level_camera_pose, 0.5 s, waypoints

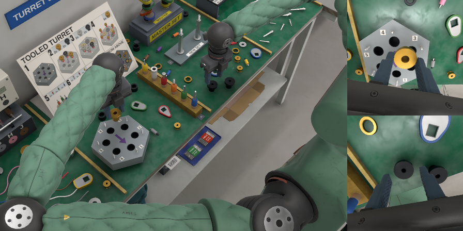R 167 1130 979, 0 100 0, 80 0 61, 50. L -171 1055 763, -1 100 0, 82 1 57, 38. Base. Camera 1198, 1 82 58, 100 -2 0
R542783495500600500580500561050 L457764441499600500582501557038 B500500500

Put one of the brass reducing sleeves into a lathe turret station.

R542782495 L463767441500600500583500556028
